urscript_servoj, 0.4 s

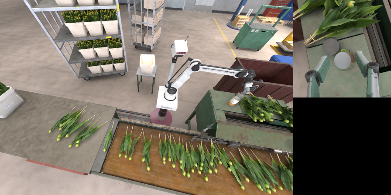R joints 6 20 87 0 60 0, 819 -78 261, 50 -5 -87, -10 -100 0, 56. Torso joints 425. Base. Camera -174 -1042 1149, -9 59 -80, 98 18 2
servoj([0.0990, 0.3554, 1.5259, 0.0036, 1.0481, 0.0007])
rq_move(143)
set_torso([0.425])
set_base([0.000, 0.000, 0.0000])

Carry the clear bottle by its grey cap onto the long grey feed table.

servoj([0.0992, 0.3565, 1.5274, 0.0037, 1.0486, 0.0003])
rq_move(224)
